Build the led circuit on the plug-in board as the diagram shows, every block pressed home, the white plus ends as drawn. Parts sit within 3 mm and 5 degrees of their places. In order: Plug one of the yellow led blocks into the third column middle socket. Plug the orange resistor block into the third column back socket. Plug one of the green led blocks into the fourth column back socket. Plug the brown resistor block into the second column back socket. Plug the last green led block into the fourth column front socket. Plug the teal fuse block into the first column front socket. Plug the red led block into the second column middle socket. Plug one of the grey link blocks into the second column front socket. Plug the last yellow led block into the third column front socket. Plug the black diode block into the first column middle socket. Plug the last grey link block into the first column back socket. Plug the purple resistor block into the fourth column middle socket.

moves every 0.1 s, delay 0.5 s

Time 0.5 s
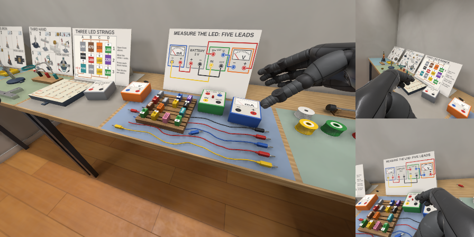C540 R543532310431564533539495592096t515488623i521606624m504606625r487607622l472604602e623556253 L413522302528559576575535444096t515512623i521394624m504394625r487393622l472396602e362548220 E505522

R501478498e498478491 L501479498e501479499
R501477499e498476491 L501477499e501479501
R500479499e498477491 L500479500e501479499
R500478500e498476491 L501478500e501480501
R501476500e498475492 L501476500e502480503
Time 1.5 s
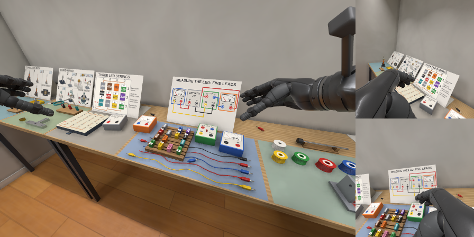C531 R545540330431564534540494592096t515488623i521606624m504606625r487607622l472604602e622563264 L415530322529559576575536444096t515512623i521394624m504394625r487393622l472396602e364560245 E505522

R501483500e498482495 L501483500499500500500e502485502
R501482500499500500500e498480495 L501482501e503485503
R501482500e498479495 L501481501e503484502
R500485501e499480493 L501484501e502484498
R500490501e500486494 L500489500e501489498
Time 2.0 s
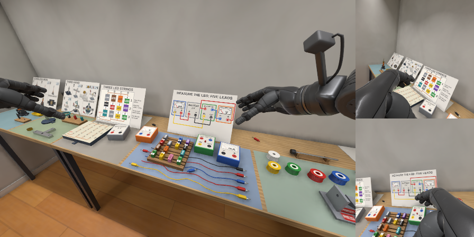C528 R546543337431564534540495592096t515488623i521606624m504606625r487607622l472604602e622564267 L416532329529559576575535444096t515512623i521394624m504394625r487393622l472396602e366564253 E505522

R501496501e500494497 L501496500e502498502
hold
L501499501
hold
hold
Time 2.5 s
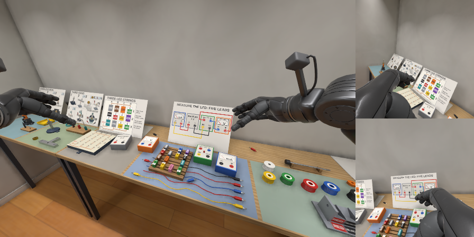C526 R546547343431565533540495592096t515488623i521606624m504606625r487607622l472604602e622567271 L416537336529559575575535444096t515512623i521394624m504394625r487393622l472396602e367569259 E505522

hold
B501502500
B503506500
B505512500
L498500501499500500500 B508518501
B511525501
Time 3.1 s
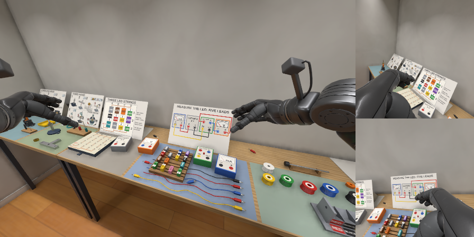C526 R546548344431565533540495592096t515488623i521606624m504606625r487607622l472604602e622567271 L417537336529559575575535444096t515512623i521394624m504394625r487393622l472396602e368570260 E505522

B514531501
L497501501 B516536501
B518540501
B519544501
B521549501
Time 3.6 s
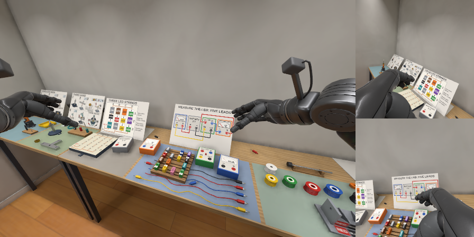C526 R546548344431564533540495592096t515488623i521606624m504606625r487607622l472604602e619567272 L416537336528560575575535444096t515512623i521394624m504394625r487393622l472396602e365570262 E505522

B523553502
B526557502
B527559501
B528563501
B528564502
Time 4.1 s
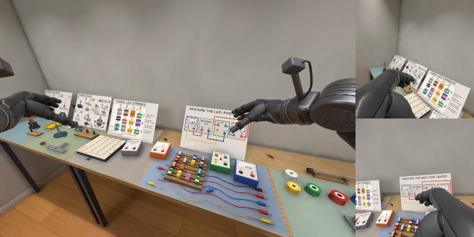C526 R546548344431564533540495592096t515488623i521606624m504606625r487607622l472604602e619567272 L416537336528560575575535444096t515512623i521394624m504394625r487393622l472396602e365570262 E505522

B529566502
B529566502
B529566502
B529566502
B529565502
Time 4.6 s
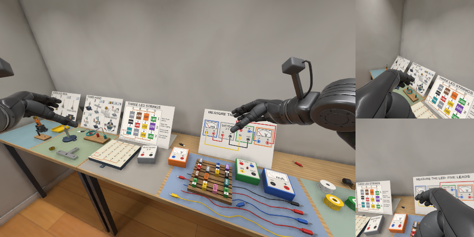C526 R546548344431565533540495592096t515488623i521606624m504606625r487607622l472604602e618567273 L416537336529560575575535444096t515512623i521394624m504394625r487393622l472396602e364569262 E505522

B528563502
B527561501
B527559501
B525555501
B523552502
